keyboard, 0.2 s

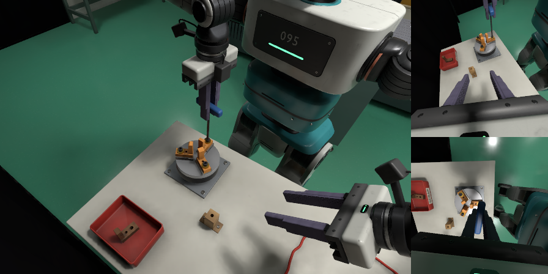R 18 429 454, 0 100 0, 70 0 72, 17. L 162 445 201, -58 68 45, 69 11 72, 60. Base. Camera 634, 2 76 65, 100 -2 0

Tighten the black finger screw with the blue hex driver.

R> s1 e22 x17
